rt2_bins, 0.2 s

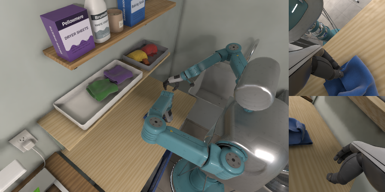R 509 -189 965, 14 7 -99, 87 46 15, 42, tips 15 18 124, 21 75 125, 4 76 125. L 443 44 904, 50 2 -87, 87 3 50, 0, tips 13 -37 126, 17 -50 125, 5 -48 126. Base. Camera 229 590 1787, 36 -56 -75, -82 -57 3

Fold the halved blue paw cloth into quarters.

0 128 128 128 128 128 128 142 128 128 128 128 128 128 128 128 128 128 126 129 128 128 128 255 128 128 128 128 128 128 128 128 128 128 128 128
